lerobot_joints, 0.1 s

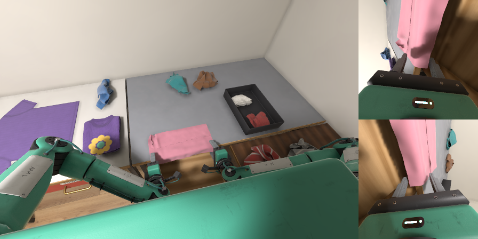R joints 29 56 -96 120 -40 -70 19, 422 -249 794, 87 1 -49, 49 1 87, 61. L joints 57 14 -129 111 -11 -103 37, 416 43 795, 87 2 -50, -49 -2 -87, 61. Torso joints 726. Base. Head -12 54. Camera 125 -17 1507, 57 -12 -81, -21 -98 0
{"right_j1.pos": 28.9, "right_j2.pos": 56.2, "right_j3.pos": -96.4, "right_j4.pos": 119.6, "right_j5.pos": -39.6, "right_j6.pos": -70.2, "right_j7.pos": 18.9, "right_grip.pos": 55, "left_j1.pos": 56.5, "left_j2.pos": 14.2, "left_j3.pos": -128.8, "left_j4.pos": 110.9, "left_j5.pos": -11.4, "left_j6.pos": -103.0, "left_j7.pos": 37.3, "left_grip.pos": 55, "t1.pos": 726.1, "forward.pos": 0.0, "left.pos": 0.0, "turn_left.pos": 0.0, "pan.pos": -12.1, "tilt.pos": 53.9}

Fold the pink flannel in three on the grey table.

{"right_j1.pos": 29.2, "right_j2.pos": 56.5, "right_j3.pos": -96.2, "right_j4.pos": 120.1, "right_j5.pos": -39.1, "right_j6.pos": -70.2, "right_j7.pos": 18.5, "right_grip.pos": 52, "left_j1.pos": 55.4, "left_j2.pos": 15.3, "left_j3.pos": -127.0, "left_j4.pos": 111.0, "left_j5.pos": -12.8, "left_j6.pos": -102.4, "left_j7.pos": 35.4, "left_grip.pos": 52, "t1.pos": 727.3, "forward.pos": 0.0, "left.pos": 0.0, "turn_left.pos": 0.0, "pan.pos": -12.1, "tilt.pos": 53.9}
